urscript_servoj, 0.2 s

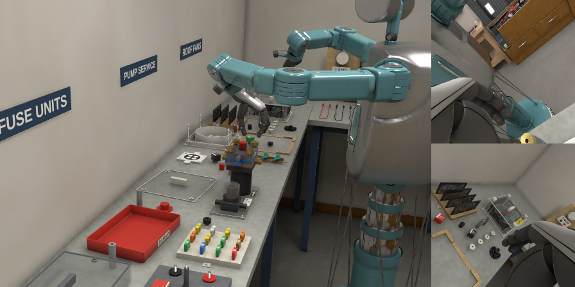R joints 111 62 -99 123 70 -115 129, 427 -361 270, 0 0 -100, 26 -97 0, 96, tips 15 -12 123, 24 105 124, 6 106 125. L joints 96 36 -88 75 119 -115 -125, 449 244 235, -1 0 -100, 99 16 -1, 30, tips 15 -24 124, 24 -70 125, 7 -70 125. Torso joints 327. Base. Camera 166 1733 699, 25 -92 -32, -96 -27 4
servoj([1.9396, 1.0740, -1.7326, 2.1403, 1.2261, -2.0053, 2.2542]) # right
rq_move(0) # right
set_thumb([0.015, -0.012, 0.123]) # right
set_index([0.024, 0.105, 0.124]) # right
set_middle([0.006, 0.106, 0.125]) # right
servoj([1.6679, 0.6359, -1.5337, 1.3066, 2.0700, -2.0150, -2.1891]) # left
rq_move(174) # left
set_thumb([0.015, -0.024, 0.124]) # left
set_index([0.024, -0.070, 0.125]) # left
set_middle([0.007, -0.070, 0.125]) # left
set_torso([0.327])
set_base([0.000, 0.000, 0.0000])

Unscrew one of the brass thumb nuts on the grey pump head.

servoj([1.9409, 1.0740, -1.7315, 2.1405, 1.2281, -2.0064, 2.2540]) # right
servoj([1.7196, 0.5871, -1.6781, 1.3070, 2.0474, -1.9897, -2.3834]) # left
set_thumb([0.015, -0.024, 0.125]) # left
set_torso([0.326])
set_base([0.000, 0.000, 0.0001])
